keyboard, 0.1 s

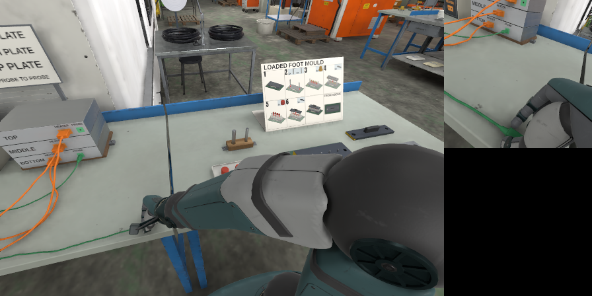R -227 560 285, -41 89 -20, -41 2 91, 7, tips 15 32 124, 15 63 126, 6 43 74. Base. Head -15 42. Camera 575, 0 67 74, 100 0 0

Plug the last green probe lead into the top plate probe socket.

> x6 thumb 0 1 0 index 1 -1 0
